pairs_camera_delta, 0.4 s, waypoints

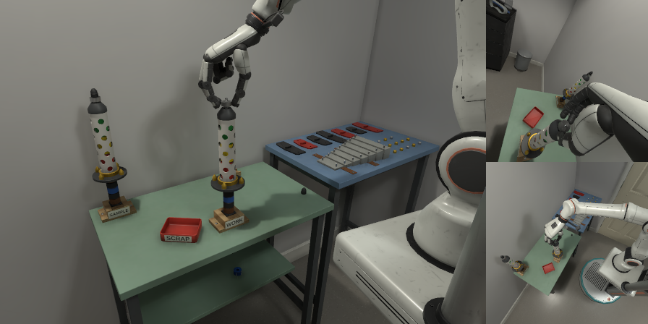R -46 -167 861, -1 90 43, -100 0 -1, 27, tips 20 42 176, 34 92 178, 8 89 177, -14 61 80, -32 59 72. Base. Camera 1330, 0 -91 -42

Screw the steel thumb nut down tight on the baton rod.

position x=-1 y=+0 z=+2 rotation rx=-1.0 ry=-35.0 rz=-16.8 grip=-5 thumb thumb_x=+1 thumb_y=-1 thumb_z=+0 index index_x=+0 index_y=-8 index_z=+0 middle middle_x=+1 middle_y=-5 middle_z=+1 ring ring_x=+0 ring_y=-4 ring_z=+14 little little_x=+2 little_y=-4 little_z=+12 | base forward=+0 left=+0 turn_left=+0.0
